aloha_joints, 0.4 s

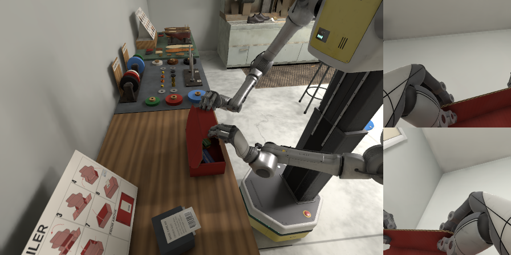R joints 12 24 -51 82 24 48 10, 575 -27 226, 60 79 -10, 17 0 99, 0, tips 17 43 134, 27 55 136, 6 57 135, -11 57 131. L joints 2 25 -38 91 26 42 0, 580 128 227, 81 -57 -14, -17 1 -99, 0, tips 17 -42 133, 26 -55 134, 8 -56 135, -11 -56 131. Torso joints 924. Base. Camera 719 653 715, -8 -75 -65, -99 13 -2
[0.027, 0.434, -0.667, 1.590, 0.459, 0.728, -0.007, 0.00, 0.017, -0.042, 0.133, 0.026, -0.055, 0.134, 0.008, -0.056, 0.135, -0.011, -0.056, 0.131, 0.215, 0.411, -0.886, 1.431, 0.420, 0.843, 0.182, 0.00, 0.017, 0.043, 0.134, 0.027, 0.055, 0.136, 0.006, 0.057, 0.135, -0.011, 0.057, 0.131, 0.924, 0.000, 0.000, 0.000]

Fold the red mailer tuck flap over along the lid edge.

[0.016, 0.439, -0.699, 1.547, 0.434, 0.829, -0.007, 0.00, 0.019, -0.073, 0.118, 0.022, -0.043, 0.129, 0.006, -0.045, 0.130, -0.011, -0.049, 0.129, 0.204, 0.404, -0.911, 1.392, 0.389, 0.929, 0.160, 0.00, 0.019, 0.075, 0.118, 0.020, 0.036, 0.127, 0.006, 0.049, 0.131, -0.011, 0.051, 0.128, 0.924, 0.000, 0.000, -0.001]
